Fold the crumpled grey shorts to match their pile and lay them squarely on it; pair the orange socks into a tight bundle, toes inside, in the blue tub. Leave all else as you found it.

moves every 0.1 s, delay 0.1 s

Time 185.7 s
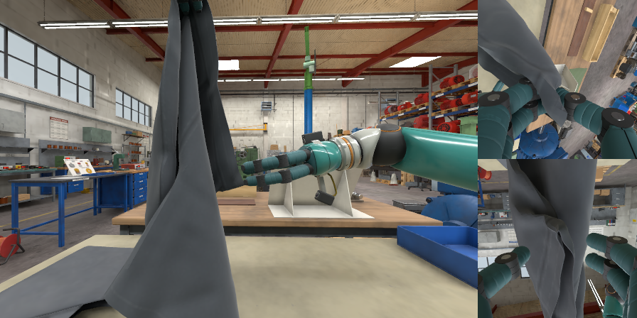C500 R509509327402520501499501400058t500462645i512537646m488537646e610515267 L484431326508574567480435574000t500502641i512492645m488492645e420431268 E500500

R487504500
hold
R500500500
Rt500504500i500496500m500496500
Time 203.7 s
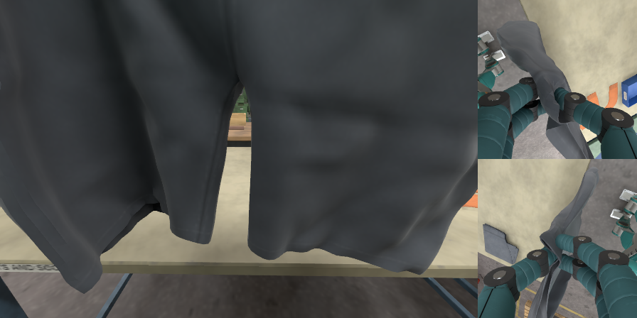C520 R552436290481594528528532409000t500493647i512506648m488505647e617427249 L474434290521594527537467587000t500502641i512492645m488492645e404422255 E500520

hold
R500506501499500500500 L500506500499499500500
R500518501498500500500 L499519500497498500500
R500528501496501500500 L499529500496498500500
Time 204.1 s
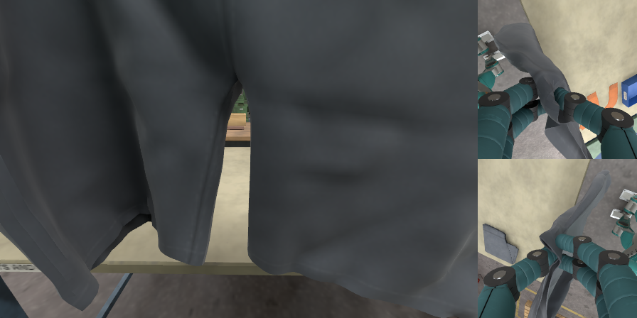C520 R552437290481594528528532409000t500493647i512506648m488505647e618427250 L474435290521594527536467587000t500501641i512492645m488492645e404422255 E500520

R500532501496501500500 L499532500496498500500
R500532501496501501500 L498532500496497499500
R499531501496501501500 L498531500496497499500
R499531500496500500500e508509497 L499531499495497500500
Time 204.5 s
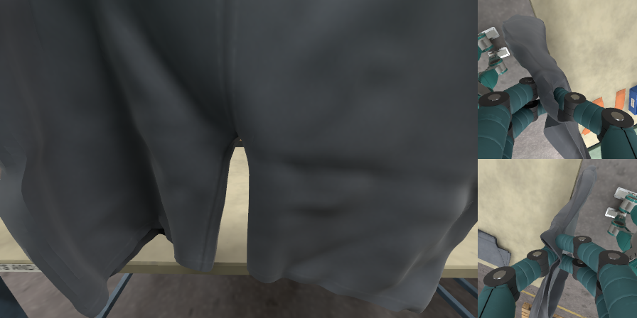C520 R552450290481595523526527407000t500493647i512506648m488505647e621433250 L474448290520595522533472590000t500502641i512492645m488492645e400428256 E500520

R500531501496500500500 L499532499495498500500
R500531501496501501500 L499532500495498499500
R500531501496501501500 L499531500496497499500
R500532501496500500500 L499531500496497500500e494509500
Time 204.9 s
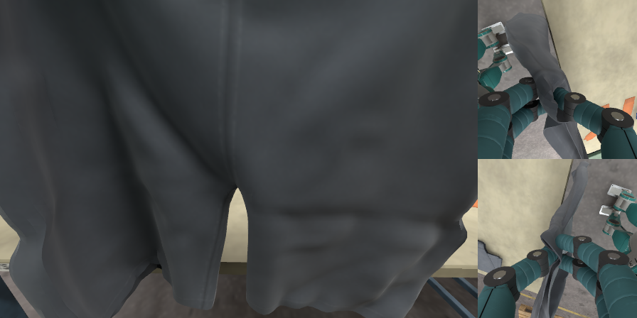C520 R552463290480596517525522406000t500493646i512506648m488505647e625437249 L474462290521596517529478593000t500502641i512492645m488492645e396433257 E500520

R500532501496500500500 L499531499496497500500
R499531501496501500500 L499531499496497500500
R499532501496501501500 L498533500495498500500
R500528505497501501500 L499529504496498499500
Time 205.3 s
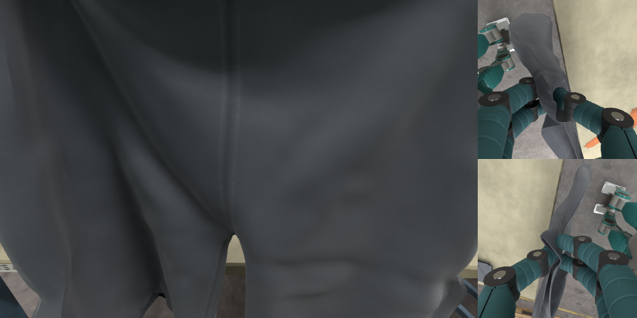C520 R552478291480597511525516404000t500493646i512506648m488505647e626442250 L473476290520597512525483596000t500502641i512492645m488492645e394438258 E500520

R501521513 L499522512498498499500
R500516519500502500500 L500516519500498500500
R500514521501502500500e496504508 L500514522501498500500
R500514522501502500500e496503507 L500514521501498500500
